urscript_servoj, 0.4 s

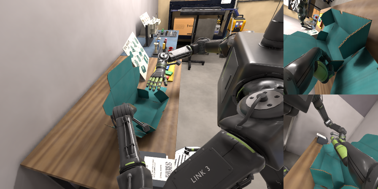R joints 53 57 -69 105 -44 54 108, 366 -94 115, -17 51 -85, -1 86 51, 30, tips 55 103 75, 26 143 97, 4 154 102, -18 145 97, -40 123 85. L joints 53 49 -67 107 73 -47 -48, 483 118 54, 43 -1 -90, 0 100 0, 0, tips 17 -37 105, 19 -51 108, 6 -45 63, -10 -43 56, -22 -42 51. Torso joints 388. Base. Camera 204 490 592, 34 -70 -63, -92 -40 -5
servoj([0.9307, 0.9908, -1.2056, 1.8300, -0.7739, 0.9399, 1.8918]) # right
rq_move(175) # right
set_thumb([0.055, 0.103, 0.075]) # right
set_index([0.026, 0.143, 0.097]) # right
set_middle([0.004, 0.154, 0.102]) # right
set_ring([-0.018, 0.145, 0.097]) # right
set_little([-0.040, 0.123, 0.085]) # right
servoj([0.9262, 0.8573, -1.1655, 1.8741, 1.2746, -0.8279, -0.8434]) # left
rq_move(255) # left
set_thumb([0.017, -0.037, 0.105]) # left
set_index([0.019, -0.051, 0.108]) # left
set_middle([0.006, -0.045, 0.063]) # left
set_ring([-0.010, -0.043, 0.056]) # left
set_little([-0.022, -0.042, 0.051]) # left
set_torso([0.388])
set_base([0.000, 0.000, 0.0000])

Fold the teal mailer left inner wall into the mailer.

servoj([0.7969, 0.9466, -1.2233, 1.7451, -0.7991, 0.8955, 1.6930]) # right
rq_move(174) # right
set_thumb([0.056, 0.104, 0.075]) # right
set_middle([0.004, 0.153, 0.102]) # right
set_ring([-0.017, 0.144, 0.098]) # right
servoj([0.9226, 0.8529, -1.1703, 1.8644, 1.2784, -0.8273, -0.8525]) # left
rq_move(254) # left
set_thumb([0.021, -0.056, 0.096]) # left
set_index([0.024, -0.031, 0.089]) # left
set_ring([-0.010, -0.042, 0.056]) # left
set_base([0.000, 0.000, -0.0003])
